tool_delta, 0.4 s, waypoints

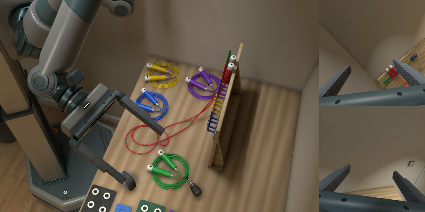R -46 733 373, 79 29 -55, -58 3 -82, 128. L 49 793 1098, 83 29 -48, -56 41 -72, 128. Camera 1426, 0 83 56, 100 1 0

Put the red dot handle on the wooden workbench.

R522573485469499470500 L507496497500500500500
